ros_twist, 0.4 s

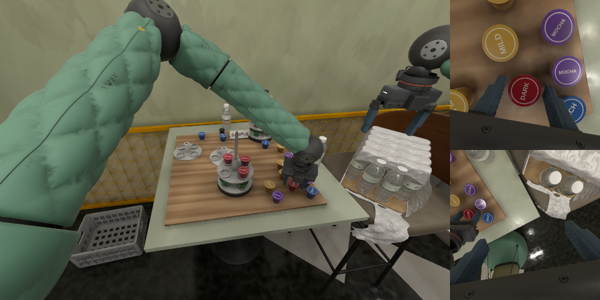R 669 -399 301, 0 0 -100, 0 -100 0, 110. L 671 -190 43, 23 -5 -97, -21 -98 0, 54. Base. Camera 149 6 566, 80 12 -59, 14 -99 -1

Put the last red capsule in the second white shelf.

right_twist: {linear: {x: 0.000, y: 0.000, z: 0.000}, angular: {x: 0.00, y: 0.00, z: 0.00}}
right_gripper: {position: 0.110}
left_twist: {linear: {x: 0.000, y: 0.000, z: 0.000}, angular: {x: 0.00, y: 0.00, z: 0.00}}
left_gripper: {position: 0.038}
cmd_vel: {linear: {x: 0.000, y: 0.000}, angular: {z: 0.000}}
